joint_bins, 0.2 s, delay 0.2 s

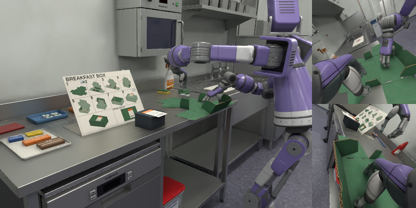R joints 40 27 -43 116 33 -75 8, 416 -19 916, 1 1 -100, 71 71 1, 80, tips 15 -1 124, 21 93 125, 3 96 125, -12 94 122. L joints 109 41 -104 72 135 -59 -59, 543 137 1054, -8 -10 -99, -23 97 -8, 34, tips 15 -21 124, 21 -71 126, 4 -71 125, -12 -71 122. Torso joints 503. Base. Camera -330 1393 1344, 64 -73 -26, -75 -66 1

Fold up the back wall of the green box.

128 128 128 128 128 128 128 204 128 128 128 128 128 128 128 128 128 128 128 128 123 97 131 81 134 88 114 81 128 127 128 128 127 128 128 128 128 128 128 128 128 128 128 128
